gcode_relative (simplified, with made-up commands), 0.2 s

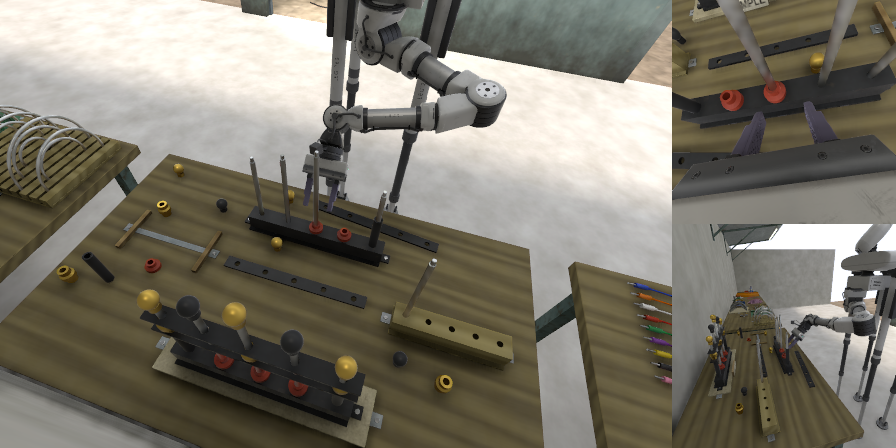R 690 -24 902, 71 3 -70, 4 -100 1, 55. Base. Camera 1247 164 1556, -61 -15 -78, -30 95 5

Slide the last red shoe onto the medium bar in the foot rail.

G91 G1 X-2.9 Y-38.6 Z-2.3 A-0.3 B0.6 C4.9 S54.7
